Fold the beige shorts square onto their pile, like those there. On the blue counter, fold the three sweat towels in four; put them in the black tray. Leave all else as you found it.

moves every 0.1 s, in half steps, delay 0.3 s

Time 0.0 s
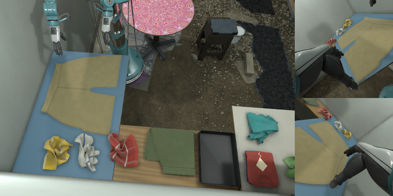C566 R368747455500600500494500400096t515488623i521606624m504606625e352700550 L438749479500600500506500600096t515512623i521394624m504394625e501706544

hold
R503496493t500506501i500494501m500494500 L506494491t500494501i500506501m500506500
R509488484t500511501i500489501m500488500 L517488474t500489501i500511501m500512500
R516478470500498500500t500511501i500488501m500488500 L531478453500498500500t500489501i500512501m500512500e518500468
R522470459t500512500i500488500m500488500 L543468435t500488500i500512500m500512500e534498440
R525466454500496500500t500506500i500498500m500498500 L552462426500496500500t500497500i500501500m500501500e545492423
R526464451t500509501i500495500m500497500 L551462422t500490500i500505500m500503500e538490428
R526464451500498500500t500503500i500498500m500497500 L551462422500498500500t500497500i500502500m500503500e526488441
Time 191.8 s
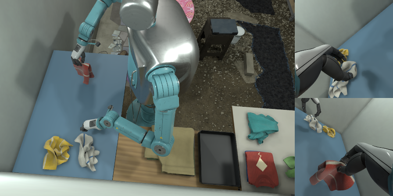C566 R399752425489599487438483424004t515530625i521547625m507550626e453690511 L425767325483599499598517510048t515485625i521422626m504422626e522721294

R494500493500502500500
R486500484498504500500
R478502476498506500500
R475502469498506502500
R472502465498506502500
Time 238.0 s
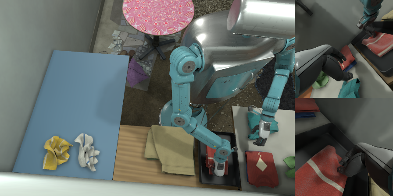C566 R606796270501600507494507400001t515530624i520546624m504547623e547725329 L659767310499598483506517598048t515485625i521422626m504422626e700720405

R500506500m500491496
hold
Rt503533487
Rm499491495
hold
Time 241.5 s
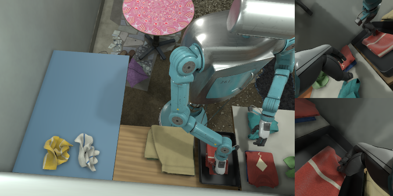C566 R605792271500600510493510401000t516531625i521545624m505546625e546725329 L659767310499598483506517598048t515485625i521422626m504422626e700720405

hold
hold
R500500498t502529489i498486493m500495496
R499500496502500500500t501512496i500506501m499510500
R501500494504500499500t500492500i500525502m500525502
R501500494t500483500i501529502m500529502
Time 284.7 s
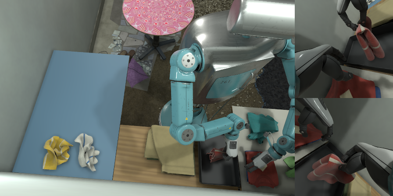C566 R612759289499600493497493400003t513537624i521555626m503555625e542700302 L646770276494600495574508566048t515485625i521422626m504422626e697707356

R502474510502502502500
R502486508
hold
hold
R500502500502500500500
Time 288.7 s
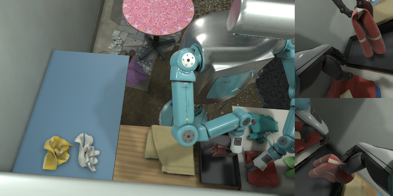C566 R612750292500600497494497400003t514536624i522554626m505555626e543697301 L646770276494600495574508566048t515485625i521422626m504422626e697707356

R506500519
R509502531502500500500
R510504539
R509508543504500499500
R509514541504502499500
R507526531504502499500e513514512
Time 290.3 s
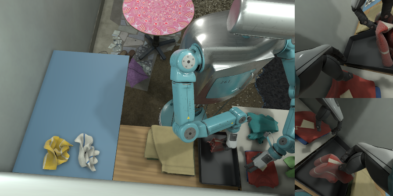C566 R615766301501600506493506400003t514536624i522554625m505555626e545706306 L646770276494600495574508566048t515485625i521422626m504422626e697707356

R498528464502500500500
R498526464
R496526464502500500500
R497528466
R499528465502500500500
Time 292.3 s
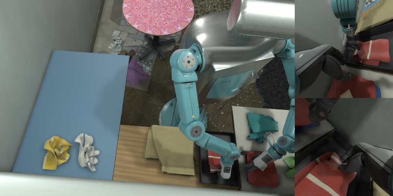C566 R613794268501599514494514401003t513537624i522554625m505555626e554707309 L646770276494600495574508566048t515485625i521422626m504422626e697707356

R501480512496500499500 L504498507
R500466520494500499500 L507498513500498500500
R499456525492500502500 L509496514500496500500
R502450526492500502500 L510496516498496500500
R501448524492500500500m500489494e478484484 L512496518498496500500
R500446518492500500500 L512498520500496500500
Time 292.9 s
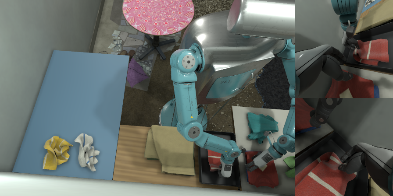C566 R613789271501599510494510401003t514537624i522554625m505555626e549706307 L647770278494600495574508567048t515485625i521422626m504422626e699707358

R499444515492500502500 L510496520500496500500
R498446511490500502500 L510496520500494500500
R500444508490500500500 L511496522500494500500
R499444506490500500500 L511496522500494500500
R499444504488500503500e495478487 L511496522500494500500
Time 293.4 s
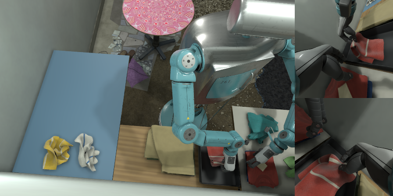C566 R613774276500600502494502400002t513537624i522553625m504555626e544702304 L650768283494600493571509570048t515485625i521422626m504422626e704707364

R498444502484500501500e499478486 L514498526500494500500
R498446500480500502500e499482488 L515498532502492500500
R497452486478500503500e500486492 L513498532500492500500
R496462472478500503500e502486491 L511500530500492500500
R495476468480500502500e501488494 L509500525500494500500
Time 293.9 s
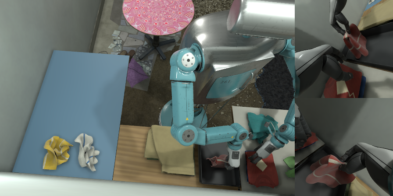C566 R612758276500599487494487401002t513537624i523553625m504555626e543697301 L654768290494600493566509574048t515485625i521422626m504422626e708706371

R497488474486500501500 L506500517
R499494484492500500500m501488494 L504500507500498500500
hold
hold
hold
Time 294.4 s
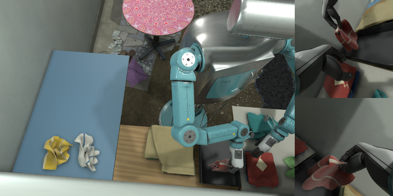C566 R611752270498596473494473404001t513538624i523553625m504555626e543695299 L656767295495600493563509577048t515485625i521422626m504422626e711706377

R498500500 L498500498
R493500497500502500500 L495500495 B499501502
R489500494 L490500490500502500500 B498501506
R484500491500504500500 L487500486500504500500 B497502509
R479500488500504500500 L482500481500506500500 B496502511
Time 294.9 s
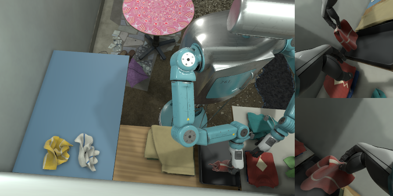C566 R611752269499596473494473404001t513538624i523553625m504556626e543695299 L656768295495600493562509578048t515485625i521422626m504422626e711706377

R472500485500506500500 L477500478500506500500 B495503514
R468500484500508500500 L474500473500506500500 B494504516
R464500483500508500500 L471500471500508500500e481500461 B494504518
R461500482500508500500e472490496 L469500468500508500500 B493504520
R459500478500508500500e470488494 L466500464500508500500 B492504521
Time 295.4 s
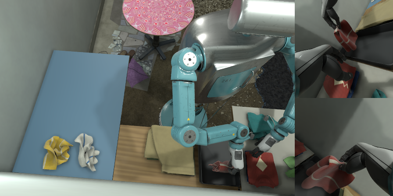C566 R611752269499596473494473404001t513538624i523553625m504556626e543695299 L656768295495600493562509578048t515485625i521422626m504422626e708708378

R456500477500508500500 L463500463500508500500 B492505522
R454500477500510500500 L464500465500510500500 B492505522
R456498477500510500500 L464500465500510500500 B492505522
R457500479500510500500 L463498463500508500500 B493504522
R459500478498508500500 L466500464500508500500 B493504521
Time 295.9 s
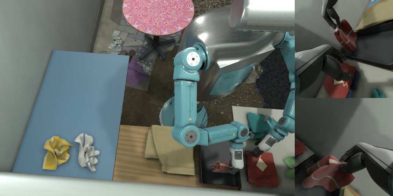C566 R612752270499596473494473404001t513538624i523553625m504556626e543693299 L656768296495600493562509578048t515485625i521422626m504422626e704708381

R461500480498508500500e475490497 L468500466500508500500 B493504520
R465500481500508500500 L471500471500508500500 B493504518
R470498484500506500500 L474498475498506500500 B494504516
R472500485500506502500 L477500478498506500500 B495503514
R477500489 L482500481 B497502511
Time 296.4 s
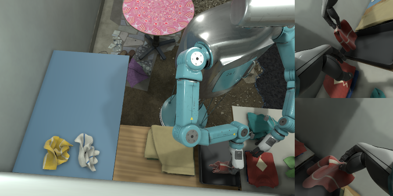C566 R612752270499596472494472404001t513538624i523553625m504556626e544691299 L656768296494600493562509578048t515485625i521422626m504422626e698707383

R484500491500504500500 L486500484500502500500 B498502508
R491500494 L492500490500502500500 B498501505
R495500497
L500500498
hold
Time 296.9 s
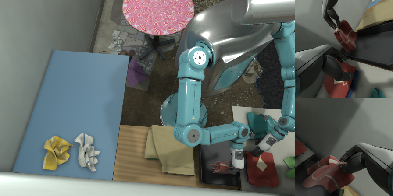C566 R612752270498596472494472404001t513538624i523553625m504556626e545691299 L656767296494600493562509578048t515485625i521422626m504422626e695707384

hold
hold
hold
hold
hold
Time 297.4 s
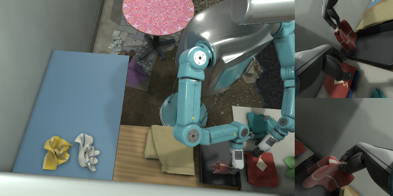C566 R612752269499596472494472404001t513538624i523553625m504556626e544691299 L656767296494600493562509578048t515485625i521422626m504422626e694707384

hold
hold
hold
hold
hold
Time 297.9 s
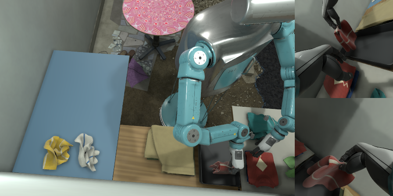C566 R612752270498596472494472404001t513538624i523553625m504556626e544691299 L656767296494600493562509578048t515485625i521422626m504422626e694707384

hold
hold
hold
hold
hold
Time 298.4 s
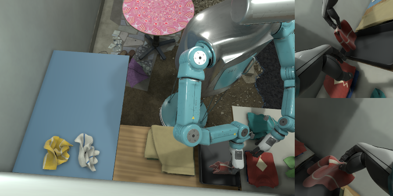C566 R612752270499596472494472404001t513538624i523553625m504556626e544691299 L656767296494600493562509578048t515485625i521422626m504422626e694707384

hold
R499506494498500500500
R499516488496500501500
R499528486492500500500
R499536486488500501500
R501538494484500501500
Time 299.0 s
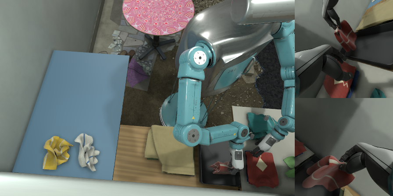C566 R612754268498596471495471404001t513538624i523553625m504556626e545691299 L656767296494600493562509578048t515485625i521422626m504422626e694707384

R501536504482500502500
R502528520480500500500
R501520533478500501500
R502514540480500500500e524526517
R503516544480500502500e526526517
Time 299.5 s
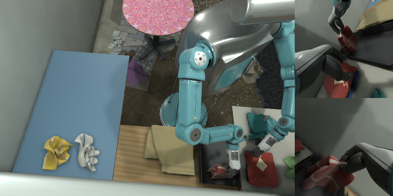C566 R612763268497590456495456410001t513538624i523554625m504556626e549698303 L656767296494600493562509578048t515485625i521422626m504422626e694707384

R503518544480500502500e527530523
R503520542480500502500e526532527
R502518540480500500500e527532529
R502520540478500501500e527534531
R502522540478500503500e528534535
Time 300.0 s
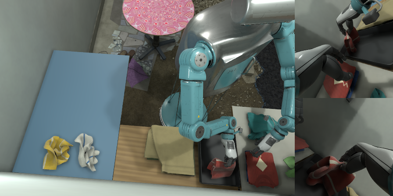C566 R612766278496581442495442419001t513539624i523554625m504556626e555706308 L656767296494600493562509578048t515485625i521422626m504422626e694707384

R502524540480500502500e529534539
R502524540480500500500
R502524538480500500500e521538551
R502526536480500500500e515544560
R502530536480500500500e512544567
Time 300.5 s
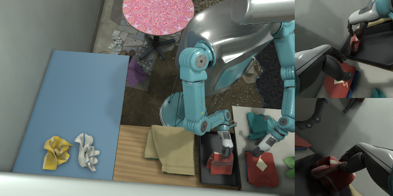C566 R613772288496568427496427432001t513539624i523554625m504556627e562715318 L656767296494600493562509578048t515485625i521422626m504422626e694707384

R501532535478500503500e519540570
R503530532480500502500e523534569
R502524526484500501500e521526561
R500518518488500501500e516516548
R500510510
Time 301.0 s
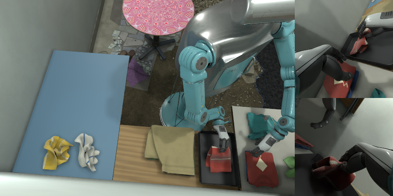C566 R614779297495553416497415447000t513540623i523554625m504556627e567725335 L656767296494600493562509578048t515485625i521422626m504422626e694707384

hold
R500502500
hold
hold
hold
R500500500502500500500t505523490i497484493m500490495
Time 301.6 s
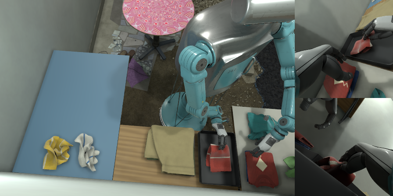C566 R614781299495549413497413451000t513540623i523554625m504556627e569727341 L656767296494600493562509578048t515485625i521422626m504422626e694707384

R500500500504500499500t504506497i498499498m500501497
R500500500506500499500t503487501i499514500m500512499e485502495
R500500500508500500500t503481501i500518500m501515499e481504498
R500500502508500500500t503480501i500518500m500515500e483504497
R500500500506500499500t501489500i500509500m500507500e487502497
R500502500506500499500t500497500i500502500e487502499
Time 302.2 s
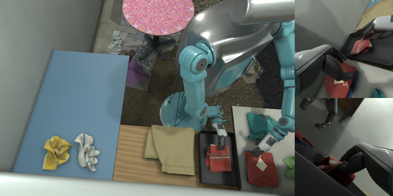C566 R614781299495553415497415447019t515531624i521565625m504566625e567728341 L656767296494600493562509578048t515485625i521422626m504422626e694707384

R500500502506500499500m500499500e487502499
R500500502506500501500e485502499
R498502500506500501500e486502501
R500500500508500498500e486502501
R500500502506500499500e488502501
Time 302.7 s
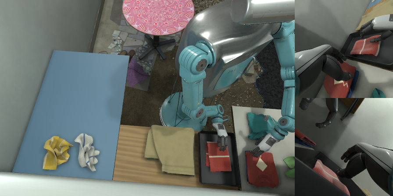C566 R614782300495558418497418442037t515521624i521573625m504572625e563728340 L656767296494600493562509578048t515485625i521422626m504422626e694707384

R500500500504500499500e494502499
hold
R500500500
hold
hold
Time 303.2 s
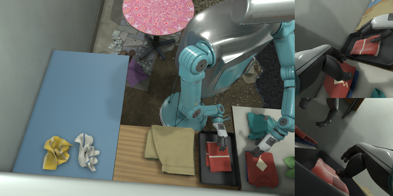C566 R614782300495561421496421439036t515521624i521573625m504572625e561729340 L656767296494600493562509578048t515485625i521422626m504422626e694707384

R502498510504500501500
R502494518508500500500e484504503
R502484526514500499500e471506506
R500474531518500498500e462504506
R500468527520500500500e460504504
R498466521522500499500e460504504
R497462517522500499500e460502506
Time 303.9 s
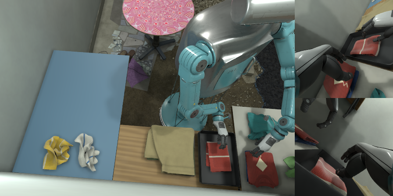C566 R614780305495567426496426433036t515521624i521573625m504572625e556729341 L656767296494600493562509578048t515485625i521422626m504422626e694707384

R495458513522500497500e463502508
R493460508522498497500e465502509
R493462504522498499500e468502511
R491464498522498499500e470500513
R491468496522498499500e472500514
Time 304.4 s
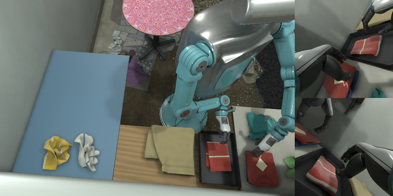C566 R613770310497581442495442419036t515521624i521573625m504572625e546730343 L656767296494600493562509578048t515485625i521422626m504422626e694707384

R489470496522496499500e475502516
R487468497522496499500e479502517
R487466495522496499500e483502516
R487468495522498499500
R487474497518498500500
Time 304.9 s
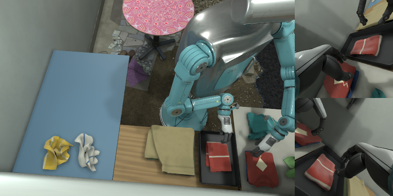C566 R611761310499593462497462407036t515521624i521573625m504572625e539731346 L656768296494600493562509578048t515485625i521422626m504422626e694707384

R491480496512498499500
R496488499
R498496500502500500500
R500500500
hold
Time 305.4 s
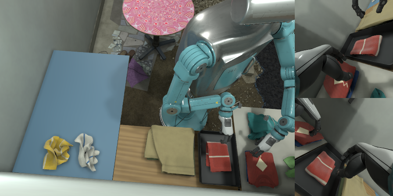C566 R608755310500597476499476403036t515521624i521573625m504572625e536730346 L656767296494600493562509578048t515485625i521422626m504422626e694707384

hold
B500499497
B499494489
B498488478
B497482466
B497476456
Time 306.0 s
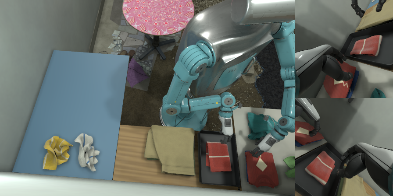C566 R607755310500597476498476403036t515521624i521573625m504572625e535730347 L655767295494600493562509578048t515485625i521422626m504422626e693707382

B496471446
B494467438
B493464432
B493461428
B493460425
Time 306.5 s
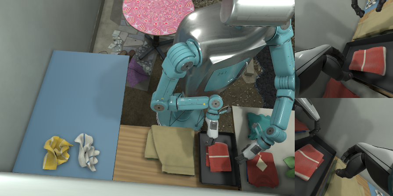C566 R580755305496597476483476405036t515521624i521573625m504572625e512730355 L625768283493600494574509566048t515485625i521422626m504422626e674707361

B492460424
B492460424
B493461427
B493464432
B494468439
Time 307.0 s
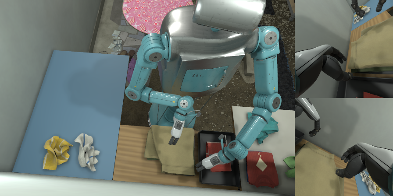C566 R531755309490597478457476413036t515521624i521573625m504572625e479730376 L568768275492600496590509543048t515485625i521422626m504422626e637707336

B495472446
B496476455
B497482466
B499488477
B500494488
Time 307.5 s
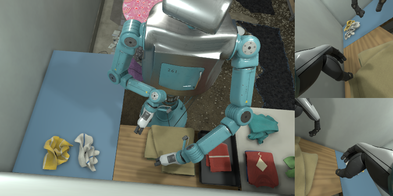C566 R492755323485597481437476426036t515521624i521573625m504572625e459730398 L520767281491600498598509520048t515485625i521422626m504422626e603707324

B502497493
B508496486
B516492471
B523487457
B529484446
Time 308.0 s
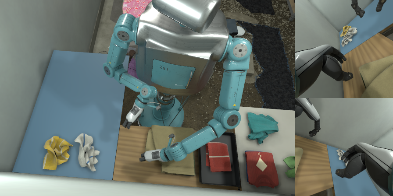C566 R482755328483597482432476431036t515521624i521573625m504572625e455730404 L507767284491600498599509513048t515485625i521422626m504422626e594707320

B534481437
B536479431
B537478428
B537478429
B535479433
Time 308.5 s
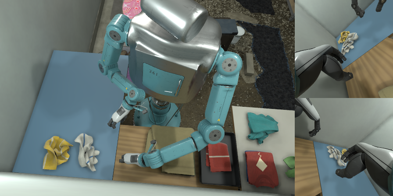C566 R457755328480597486420476445036t515521624i521573625m504572625e443730409 L473767281491600500599509494048t515485625i521422626m504422626e562707298

B532482440
B527485449
B520489461
B513493475
B505497490
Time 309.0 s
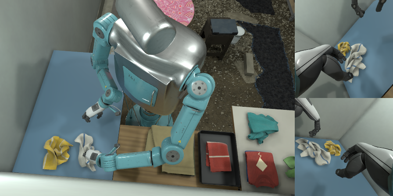C566 R424755337478597491409476467036t515521624i521573625m504572625e432730418 L427768287491600503595509469048t515485625i521422626m504422626e520707281

hold
hold
hold
hold
hold
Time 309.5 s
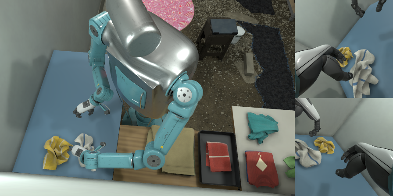C566 R416755341477597493407476473036t515521624i521573625m504572625e430730420 L417767291491600503593509463048t515485625i521422626m504422626e512707280

hold
R498502498500494500500t500498500i500502500m500503500 L504498499500496502500t500497500i500503500m500503500
R491504496498486500500t500495500i500505500m500505500 L510498498501494504500t500495499m500502499
R484504493497480503500 L516500497499490506500t500498500m500502500
R482506492497474503500t500497500 L520498496499486506500t500499500m500501500
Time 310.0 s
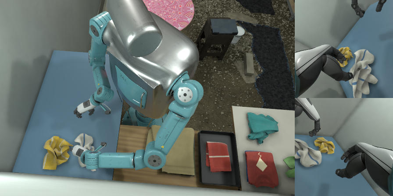C566 R416755341477597493407476471037t515521624i521573625m504573625e430730420 L417767291491600503593510464047t515484625i521422626m504422626e513707280

R481506490495470503500 L520498496502484508500
R479506490495470503500 L520496496502484508500
R479506490497470503500 L522498495500484508500
R479506490497470503500 L522498495500484508500
R479508490495470503500 L520498496500484510500
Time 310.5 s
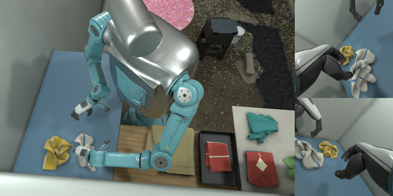C566 R412756338477596485416472454046t515517624i521578626m504577625e422725428 L421767290485599502595515474042t515482625i521425626m504424625e522710278

R479508490495470503500e458464525 L520498496500484508500
R479508490497470503500 L520498496500484508500
R479506490497470503500 L520498496500484508500
R479506490494470501500 L522498495500486508500
R479508490494470501500 L522496495500486508500
